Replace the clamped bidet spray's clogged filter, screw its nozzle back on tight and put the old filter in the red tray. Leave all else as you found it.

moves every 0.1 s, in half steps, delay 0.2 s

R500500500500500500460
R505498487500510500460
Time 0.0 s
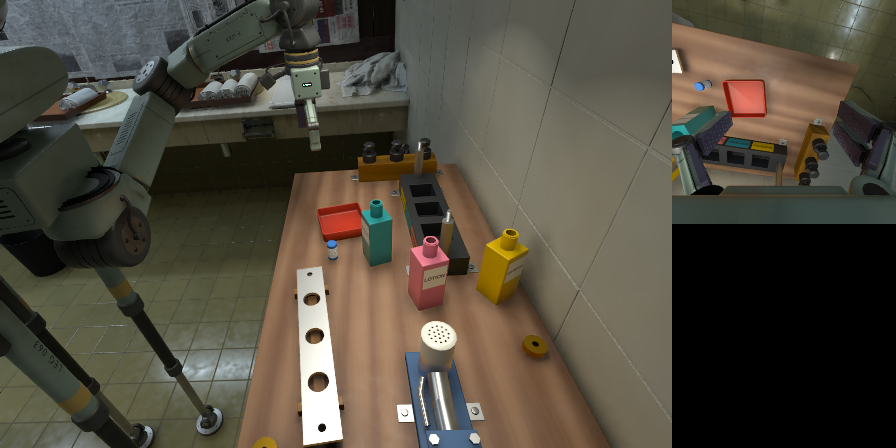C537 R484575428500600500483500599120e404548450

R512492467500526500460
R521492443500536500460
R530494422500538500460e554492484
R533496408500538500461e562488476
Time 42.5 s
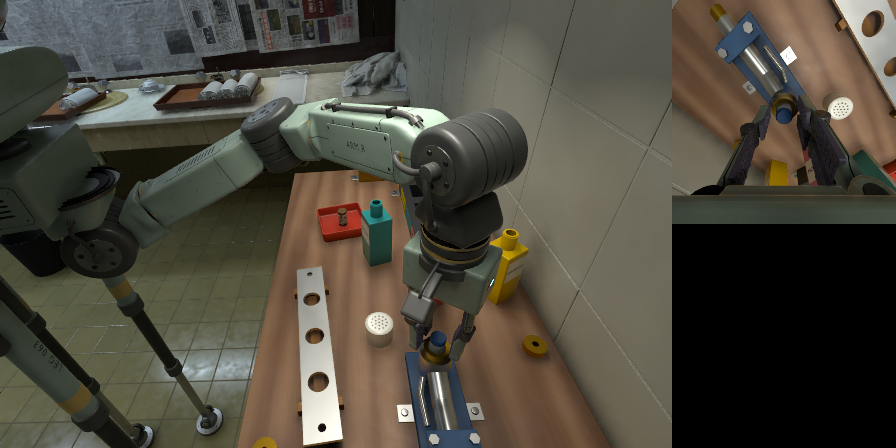C537 R527594314500600500420500560034e474554385

R449472559500470500528e470472572
R440498569501468502500e471496590
R444530563499468503500e481524588
R458560548499468503500
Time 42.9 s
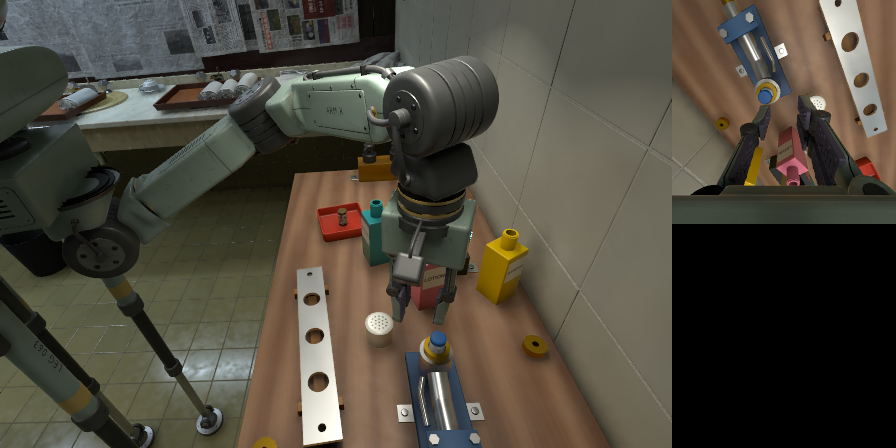C537 R520586322501600500408501540034e469547393

R475570528501468502500
R489558511501468502500
R495538504500476500500
R499516503
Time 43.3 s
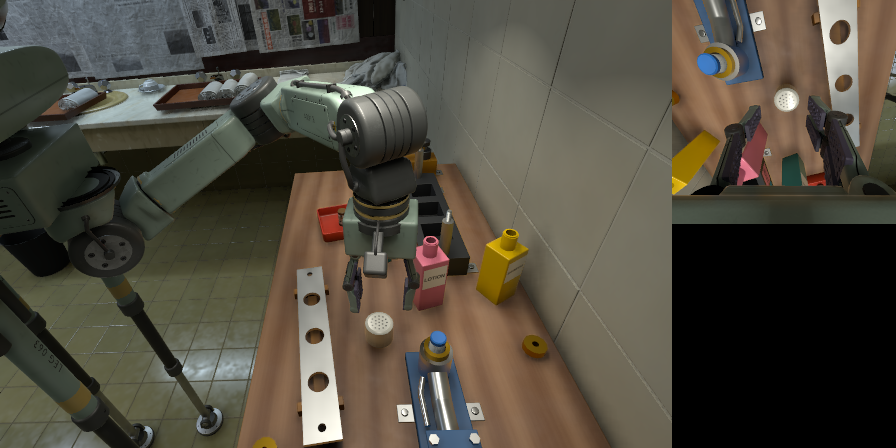C537 R510596332500600500401500516062e466552409

hold
hold
hold
R500514500
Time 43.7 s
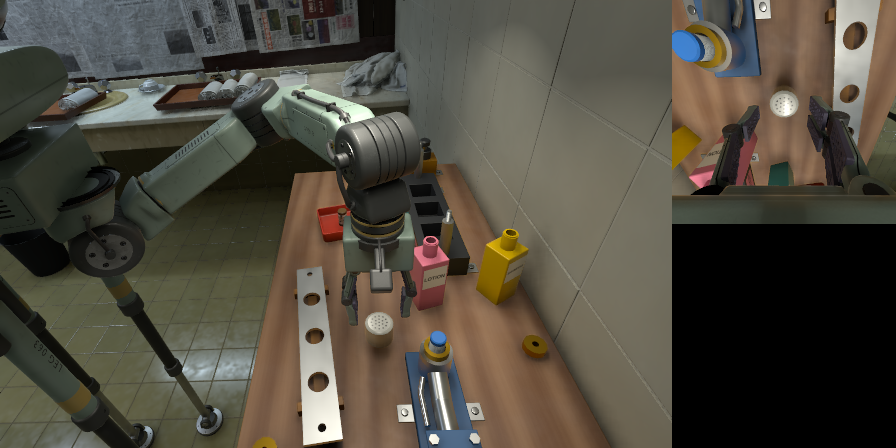C537 R510601333501600500400501506062e465554410

R500530500
R501542502
R500546500
R500538500e502512506
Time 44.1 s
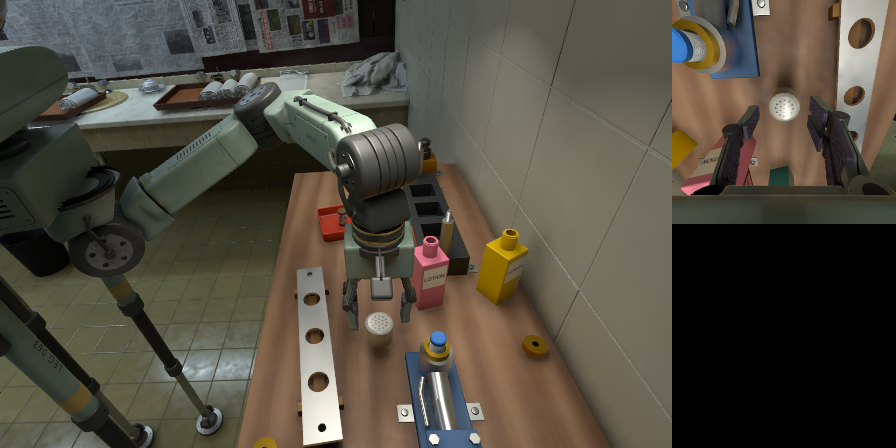C537 R510605333500600500400500506062e466555411

R498528501e500506504
R500514500
hold
hold
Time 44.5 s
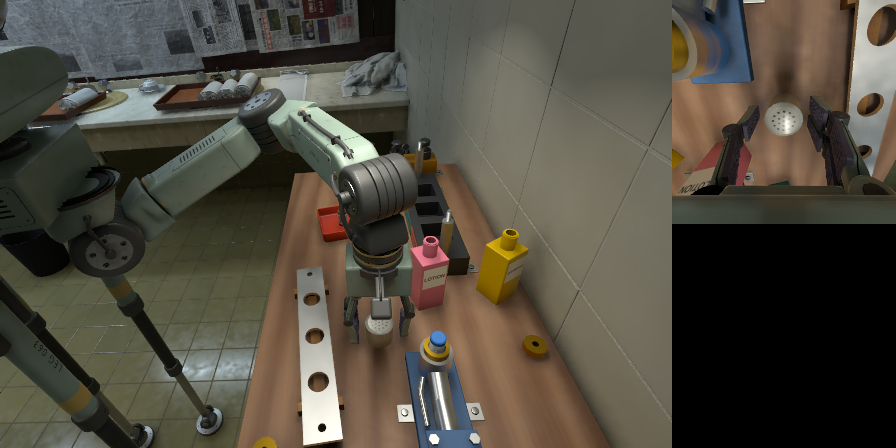C537 R510613333500600500400500506062e467559412

R500500500500500500468
hold
hold
hold
hold
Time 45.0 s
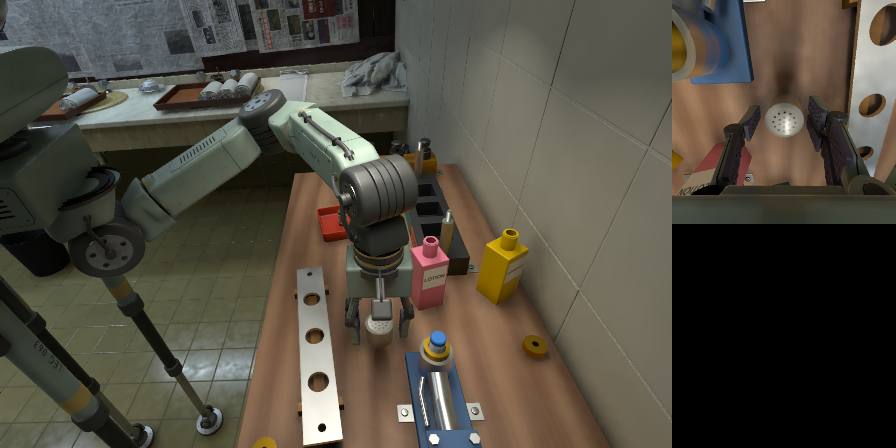C537 R510613333500600500400500506057e467559412

hold
hold
hold
hold
